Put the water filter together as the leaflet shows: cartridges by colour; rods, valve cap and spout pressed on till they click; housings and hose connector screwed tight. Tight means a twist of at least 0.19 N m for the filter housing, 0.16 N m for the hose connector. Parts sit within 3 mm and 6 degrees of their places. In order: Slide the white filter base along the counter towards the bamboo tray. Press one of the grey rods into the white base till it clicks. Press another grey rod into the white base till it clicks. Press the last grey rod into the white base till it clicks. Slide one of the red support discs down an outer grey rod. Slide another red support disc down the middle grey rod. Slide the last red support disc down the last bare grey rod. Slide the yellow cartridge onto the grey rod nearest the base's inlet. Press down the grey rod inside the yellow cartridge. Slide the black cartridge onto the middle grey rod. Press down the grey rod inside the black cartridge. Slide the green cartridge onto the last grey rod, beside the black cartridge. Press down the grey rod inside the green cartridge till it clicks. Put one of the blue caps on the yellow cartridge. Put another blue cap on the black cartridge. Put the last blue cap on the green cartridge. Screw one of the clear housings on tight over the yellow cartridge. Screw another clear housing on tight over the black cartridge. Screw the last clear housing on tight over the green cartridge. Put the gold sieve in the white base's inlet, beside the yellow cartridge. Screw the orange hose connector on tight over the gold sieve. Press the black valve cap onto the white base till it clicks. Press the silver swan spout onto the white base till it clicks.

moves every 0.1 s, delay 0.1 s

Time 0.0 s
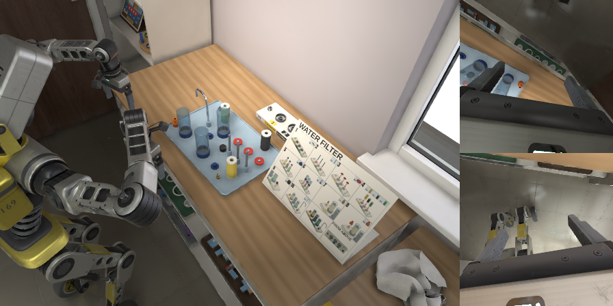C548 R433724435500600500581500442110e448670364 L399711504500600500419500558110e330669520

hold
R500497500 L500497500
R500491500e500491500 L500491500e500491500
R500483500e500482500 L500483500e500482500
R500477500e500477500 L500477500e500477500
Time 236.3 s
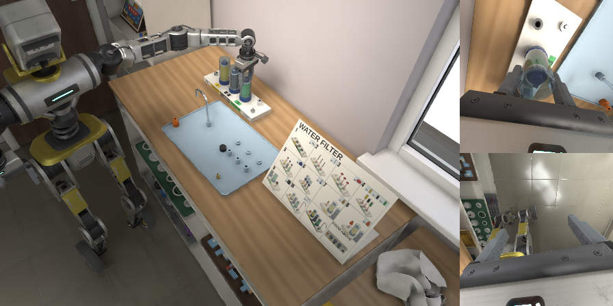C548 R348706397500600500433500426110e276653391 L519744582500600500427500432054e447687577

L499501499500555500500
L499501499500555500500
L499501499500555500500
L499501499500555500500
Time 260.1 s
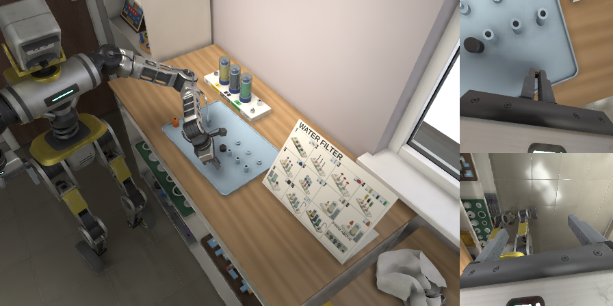C548 R348706397500600500433500426110e276653391 L489761474538593503508500400007e456713544

L498488552
L498488552
L498487552
L498487552
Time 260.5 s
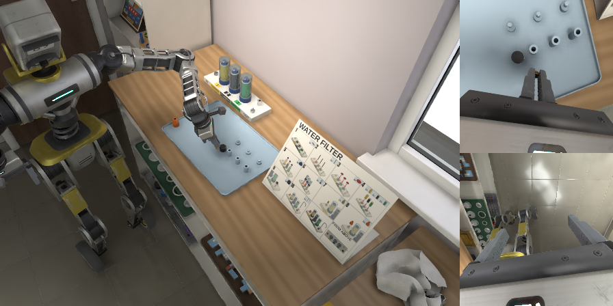C548 R348706397500600500433500426110e276653391 L489756496538593503508500400007e452702565

L498488552
L498487552
L498487552
L498487552e467449523
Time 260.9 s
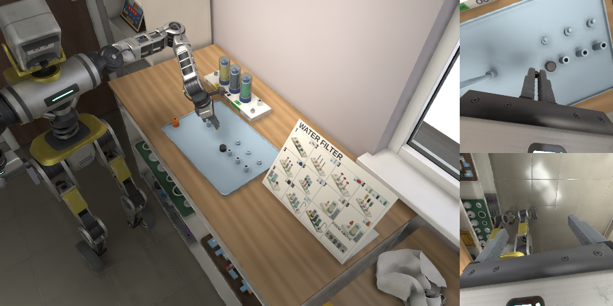C548 R348706397500600500433500426110e276653391 L488750519538593503508500400007e442681583

L499487553
L499487553
L498487552
L498487552
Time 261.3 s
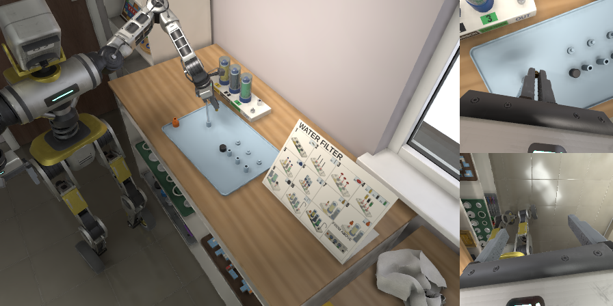C548 R348706397500600500433500426110e276653391 L487745542537593503508500400007e427660591

L498487552
L498487553
L498487553e471489505
L499487552e473496507
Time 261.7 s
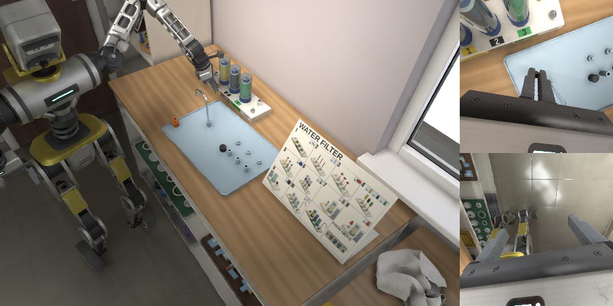C548 R348706397500600500433500426110e276653391 L486739565537593503508500400007e413649593

L498487552e476501507
L498487552e478505507
L498488552e481509508
L498488552501500500500e484512508
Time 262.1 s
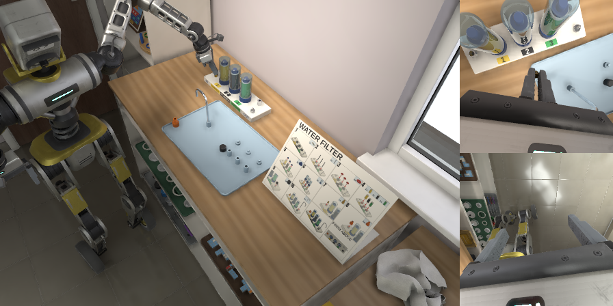C548 R348706397500600500433500426110e276653391 L485733588537593502508499400007e402649596

L498487553
L498487552
L498489550
L499495546
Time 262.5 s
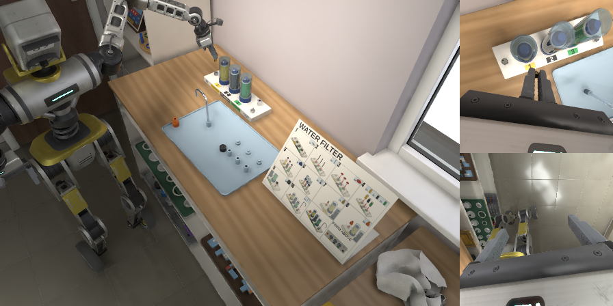C548 R348706397500600500433500426110e276653391 L485728610537593503508500400007e396655600

L499503540
L499513532
L499523524
L500535515
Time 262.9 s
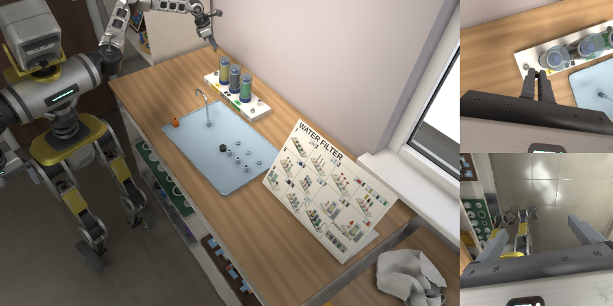C548 R348706397500600500433500426110e276653391 L484729628537593503508499400007e398661602

L500544507
L500547503
L500545501e507523502
L500536499
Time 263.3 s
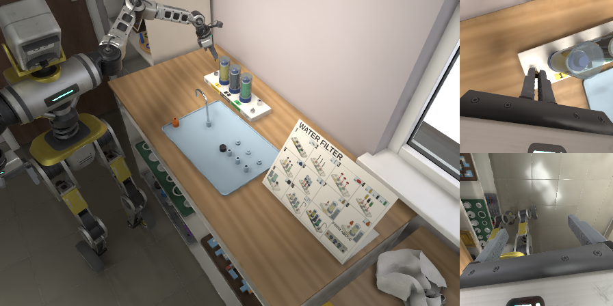C548 R348706397500600500433500426110e276653391 L484746632537593503508500400007e402670603

L499524500
L499511500
L500503500
hold
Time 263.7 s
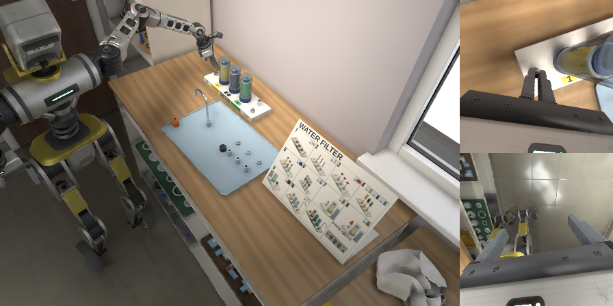C548 R348706397500600500433500426110e276653391 L484758632537593503508500400007e404676603

L500500500
hold
L500505500
L500509500
L500511500
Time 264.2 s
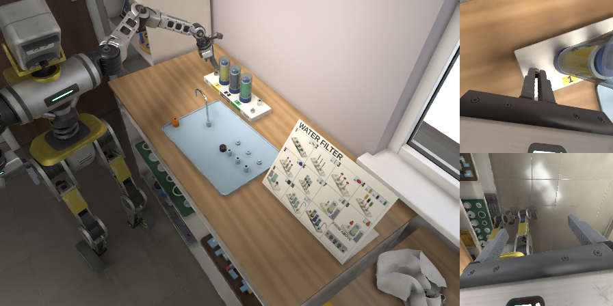C548 R348706397500600500433500426110e276653391 L484759632538593503508500400007e404676603

L500510500
L500508500
L500506500
L499506500
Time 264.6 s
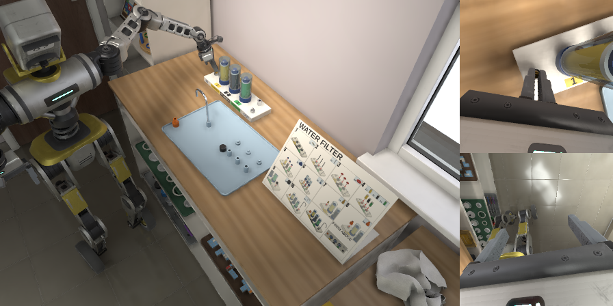C548 R348706397500600500433500426110e276653391 L484763632537593503508500400007e405679603

L500505500
L500503500
hold
hold
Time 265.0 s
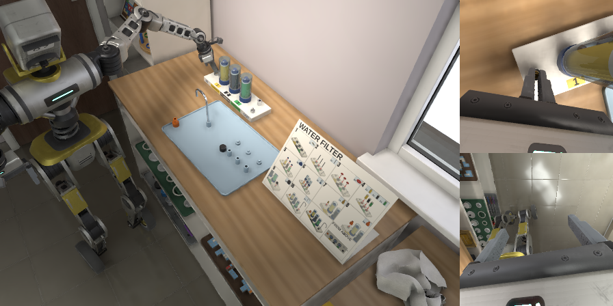C548 R348706397500600500433500426110e276653391 L484765632538593503508500400007e406680603

L500500500500500500516
hold
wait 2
L500499500
L500492500
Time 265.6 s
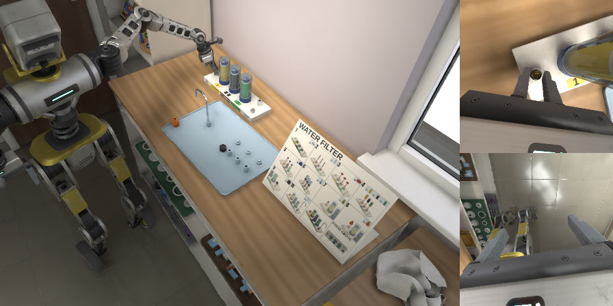C548 R348706397500600500433500426110e276653391 L484765632538593503508500400023e406680603

L499484499500501501500
L497477494500504501500
L494474488501507501500
L489480479501511502500
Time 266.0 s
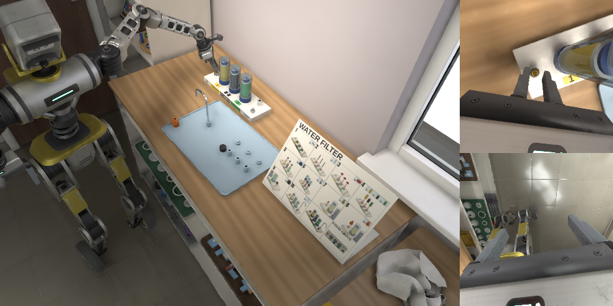C548 R348706397500600500433500426110e276653391 L483759631537593502506500400023e404676603

L485490470501516503503
L484495466501518504500e484489500
L484495467502518504500e486491500
L483495467502518504500e488490499
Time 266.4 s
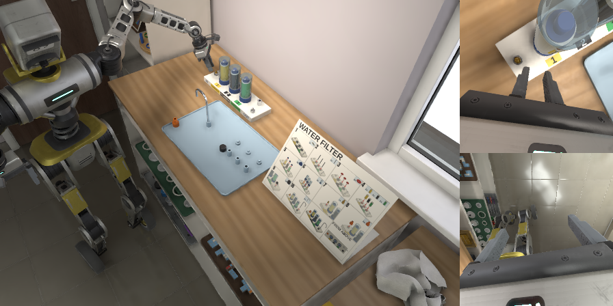C548 R348706397500600500433500426110e276653391 L478753619533594497484502401026e397669604

L483496466501518504503e490491499
L483496467501518504500e491492499
L483495467501518504500
L483496467501518504500
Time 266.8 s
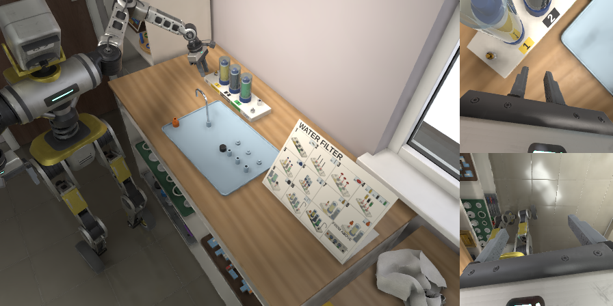C548 R348706397500600500433500426110e276652391 L470751605526596492458504409029e392665603

L484497468502518504500
L483499468502518504500
L483500468502518504503e499494498
L483501469502518503500e500496498
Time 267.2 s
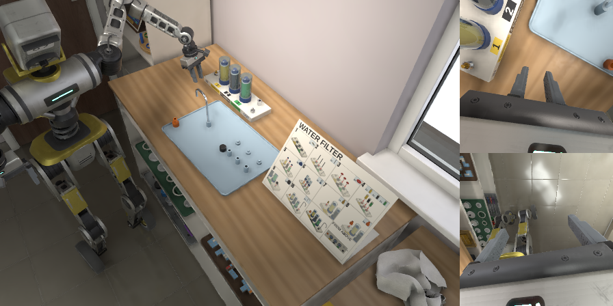C548 R348706397500600500433500426110e276653391 L463749591518598489435503424029e390660602

L484502468502518503500e501497499
L484504469502518503500
L484505469503518503500
L484507469503518502500
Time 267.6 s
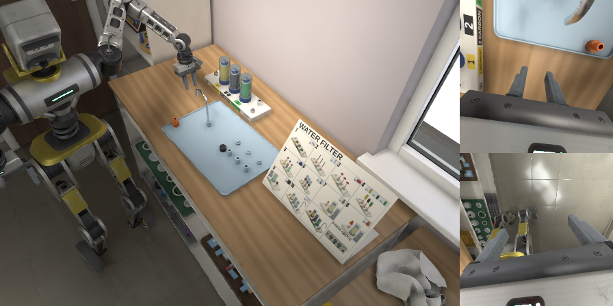C548 R348706397500600500433500426110e276653391 L455750577510599489417502445032e391658601

L484508469503518502500
L484510470503518502500
L485511471503518502500
L485512470504518502500e522507500
